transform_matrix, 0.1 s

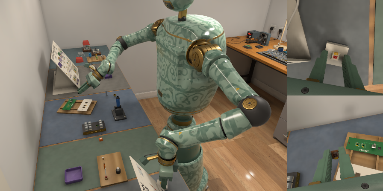R 564 -202 949, 81 6 -58, 6 -100 -1, 14. L 303 438 830, 4 -1 -100, -35 -94 0, 28. Base. Camera 554 970 1567, -26 -82 -50, -95 30 0
right matrix: 0.578 0.065 0.814 0.564 0.032 -0.998 0.057 -0.202 0.815 -0.007 -0.579 0.949; gripper: 0.014
left matrix: 0.936 -0.349 0.038 0.303 -0.349 -0.937 -0.011 0.438 0.039 -0.003 -0.999 0.830; gripper: 0.028
base: 0.000 0.000 0.000

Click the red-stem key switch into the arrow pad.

right matrix: 0.578 0.065 0.813 0.565 0.032 -0.998 0.057 -0.202 0.815 -0.007 -0.579 0.949; gripper: 0.000
left matrix: 0.936 -0.349 0.039 0.303 -0.349 -0.937 -0.011 0.438 0.040 -0.004 -0.999 0.828; gripper: 0.000
